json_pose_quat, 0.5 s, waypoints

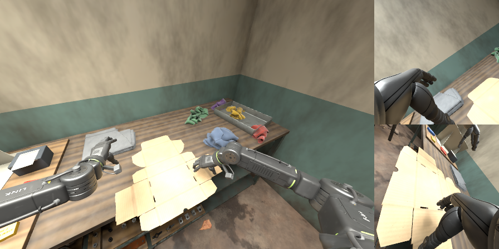R 471 -185 860, 14 -6 -99, 41 91 0, 81, tips 13 -11 103, 18 89 104, 3 90 105, -11 90 102, -24 88 86. L 557 197 1009, 58 -11 -81, -82 -11 -57, 81, tips 13 11 103, 18 -89 104, 3 -90 105, -11 -90 102, -24 -88 86. Base. Head -13 36. Camera 138 -19 1413, 79 -18 -59, -22 -97 0
{"right": {"position": [0.471, -0.185, 0.860], "rotation": [0.073, 0.208, 0.975, -0.017], "gripper": 0.081, "thumb": [0.013, -0.011, 0.103], "index": [0.018, 0.089, 0.104], "middle": [0.003, 0.090, 0.105], "ring": [-0.011, 0.090, 0.102], "little": [-0.024, 0.088, 0.086]}, "left": {"position": [0.557, 0.197, 1.009], "rotation": [0.165, -0.698, 0.645, -0.262], "gripper": 0.081, "thumb": [0.013, 0.011, 0.103], "index": [0.018, -0.089, 0.104], "middle": [0.003, -0.090, 0.105], "ring": [-0.011, -0.090, 0.102], "little": [-0.024, -0.088, 0.086]}, "base": [0.000, 0.000, 0.000], "head": [-0.225, 0.629]}

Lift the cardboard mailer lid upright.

{"right": {"thumb": [0.013, -0.010, 0.103]}, "left": {"position": [0.558, 0.198, 0.993], "rotation": [0.011, -0.795, 0.546, -0.264]}}
